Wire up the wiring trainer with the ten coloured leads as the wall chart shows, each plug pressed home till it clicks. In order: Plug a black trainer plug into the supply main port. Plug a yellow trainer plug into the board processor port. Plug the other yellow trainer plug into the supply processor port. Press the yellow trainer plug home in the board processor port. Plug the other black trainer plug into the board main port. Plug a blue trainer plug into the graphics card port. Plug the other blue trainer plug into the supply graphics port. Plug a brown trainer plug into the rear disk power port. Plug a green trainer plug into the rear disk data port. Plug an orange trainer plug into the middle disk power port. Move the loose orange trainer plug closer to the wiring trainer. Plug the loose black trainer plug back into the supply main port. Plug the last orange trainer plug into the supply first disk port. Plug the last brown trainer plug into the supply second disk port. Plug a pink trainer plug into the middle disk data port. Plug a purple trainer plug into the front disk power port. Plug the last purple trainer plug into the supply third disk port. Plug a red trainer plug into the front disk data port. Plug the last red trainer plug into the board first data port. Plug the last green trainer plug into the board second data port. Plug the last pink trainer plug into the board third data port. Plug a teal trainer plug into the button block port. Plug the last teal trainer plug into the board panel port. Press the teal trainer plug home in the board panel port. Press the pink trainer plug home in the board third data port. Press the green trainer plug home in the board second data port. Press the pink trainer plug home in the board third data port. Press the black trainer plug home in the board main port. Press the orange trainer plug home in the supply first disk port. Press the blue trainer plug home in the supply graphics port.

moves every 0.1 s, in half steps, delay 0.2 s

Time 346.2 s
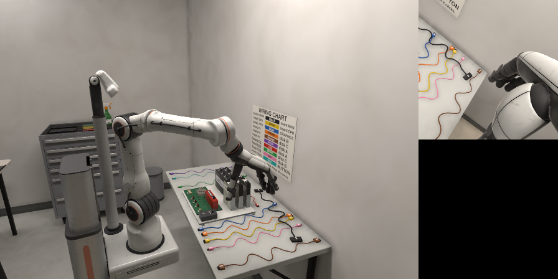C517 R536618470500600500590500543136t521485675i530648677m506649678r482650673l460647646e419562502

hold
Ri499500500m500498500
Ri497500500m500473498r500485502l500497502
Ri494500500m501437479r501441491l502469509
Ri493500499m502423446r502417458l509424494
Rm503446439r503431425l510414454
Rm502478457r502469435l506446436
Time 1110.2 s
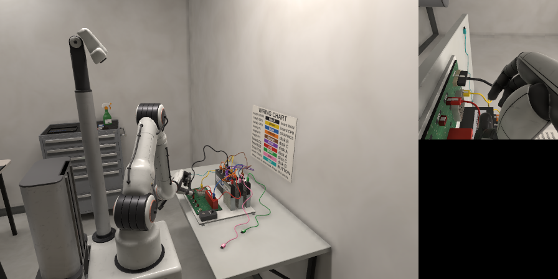C517 R474675590566553553458469585014t524541654i524592657m509562605r486557594l470556585e444551496

R561466449518494535500
R563470450515494535500
R563474450515494535500
R564480449514494537500
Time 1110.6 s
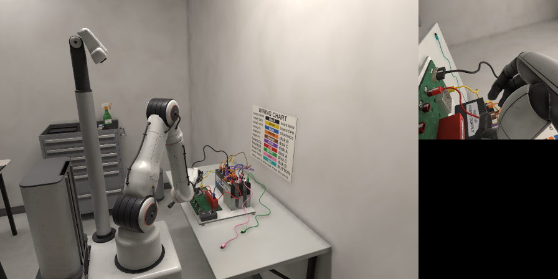C517 R485667579548560564464447577014t524541654i524592657m509562605r486557594l470556585e457545485

R564484449511494537500
R564488449511492537500
R567494448511488537500
R569498445509486537500
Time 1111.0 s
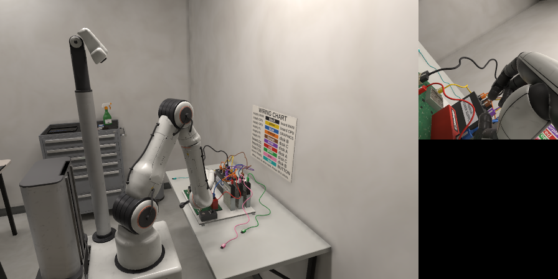C517 R498663569527564572477432570014t524541654i524592657m509562605r486557594l470556585e470544476

R569502445505482535500
R568506447502478532500
R567512448499474530500
R565516450496470525500
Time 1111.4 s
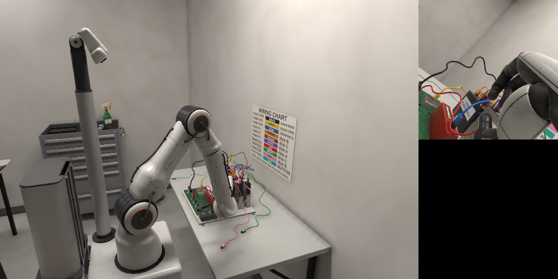C517 R510663558500564577488424564014t524541654i524592657m509562605r486557594l470556585e486550469

R561518452491466518500
R559520455486466514500
R554522458481466508500
R550522460476464504500
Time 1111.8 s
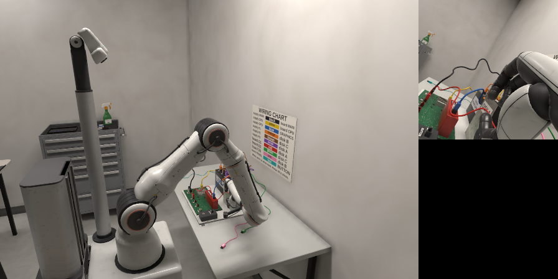C517 R521666549475564572487424563014t524541654i524592657m509562605r486557594l470556585e501560463

R546522465474466500500
R545526466471468498500
R539528470465470495500
R538528471462470493500
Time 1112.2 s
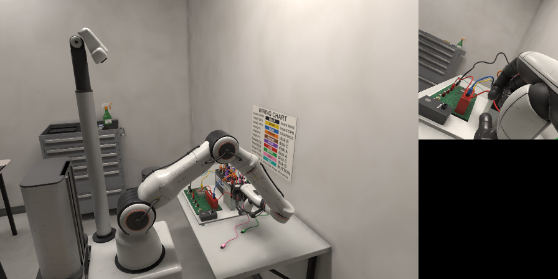C517 R533673538454574548470436570014t524541654i524592657m509562605r486557594l470556585e510571462

R536530475461472492500
R531530476460474489500
R529532477459476488500
R526532480459480488500
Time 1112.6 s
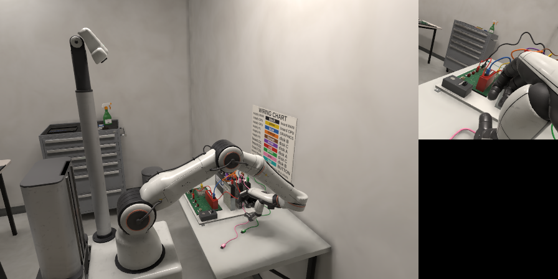C517 R541680530450585515452458577014t524541654i524592657m509562605r486557594l470556585e514581466

R521530483462482487500
R516526487466486488500
R509520492473490489500
R507516495481492492500
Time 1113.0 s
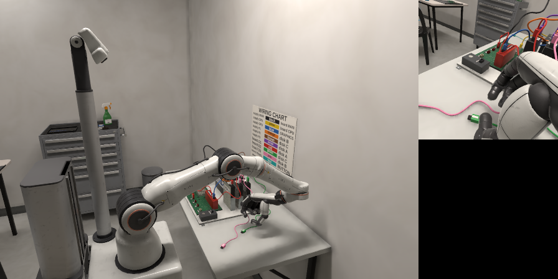C517 R547687524456588482439485578014t524541654i524592657m509562605r486557594l470556585e516590473

R502510497487494494500
R500506500492496497500
R497502500497498498500
hold
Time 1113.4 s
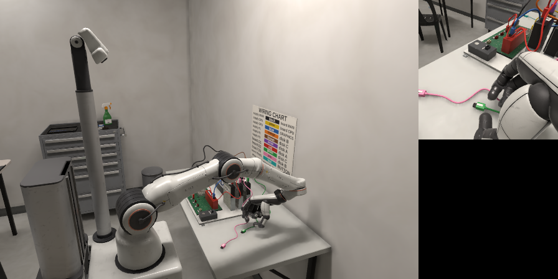C517 R549691522461587469435498576014t524541654i524592657m509562605r486557594l470556585e515596477

hold
hold
R484504500t500501500i500499500
R469512504
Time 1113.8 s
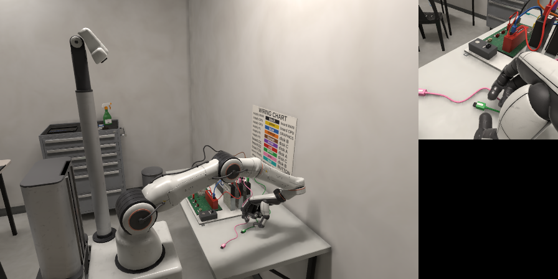C517 R549691523462587467434500575014t524541654i524592657m509562605r486557594l470556585e515596477

R465526505
R473534504501502498500
R483536502
R491530498
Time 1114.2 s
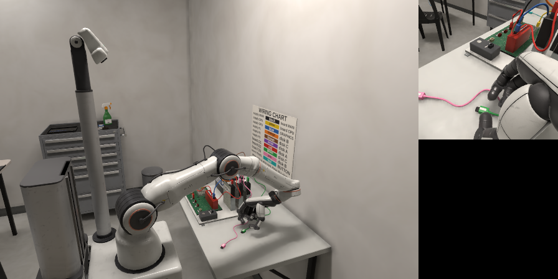C517 R543696524462587467434500575013t524542654i524592657m509562605r486557594l470556585e514593478

R496522499
R498516499
R498510499
R500504497
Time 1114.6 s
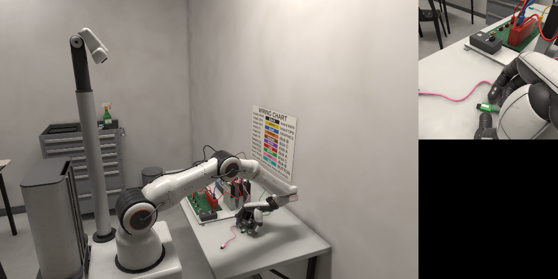C517 R542702524462587468435500576013t524542654i524592657m509562605r486557594l470556585e514595479

R500502497
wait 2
R497498498500496500500t500504500i501495500
R497496498500492500500
R497498498
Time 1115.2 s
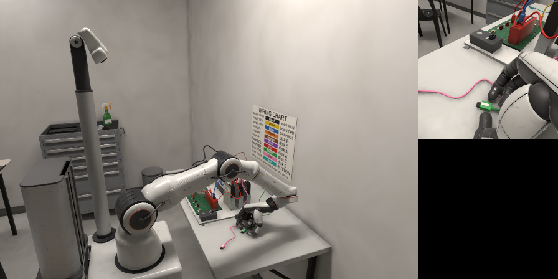C517 R542703524462587468435500576013t525542654i525591656m509562605r486557594l470556585e514596479

Rt500502500i500495500
Rt500502500
Rt500502500i500495500
Rt500503500i501495500
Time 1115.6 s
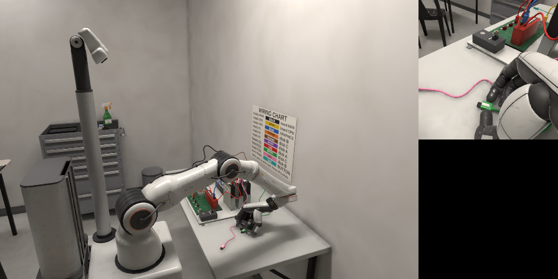C517 R541703524463587467432500574005t525547654i525585657m509562605r486557594l470556585e514597480

Rt500504500i501495500
Rt500499500i500499500
Rt500507497i501493496m500500498r500500498l500500498
Rt501514494i502487493m500499495r500500496l500500496
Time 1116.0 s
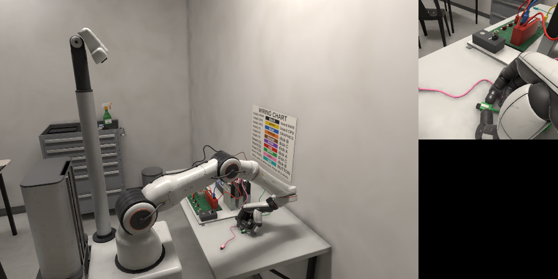C517 R542703524463587467432500574001t525549655i526581657m509562605r486557594l470556585e514597480

Rt502519491i503483490r500500496l501500496
Rm500500495r500500496l501501496
Rm500500495r500500496l501501496
Rr500500496
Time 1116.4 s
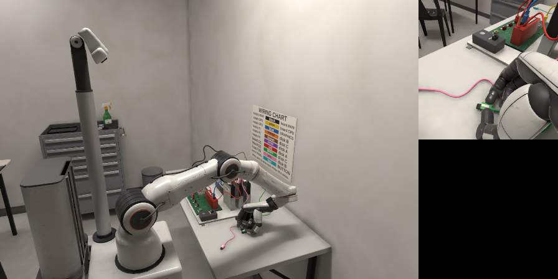C517 R542703524463587467432500574000t524550654i526580657m509561601r486557590l470556581e514597480

Ri503483490m500500496r500501496l500501497
Rm500500496r500501496l500501497
R500494497501500498500
R500482497504500495500m500501496r499501496l500501497
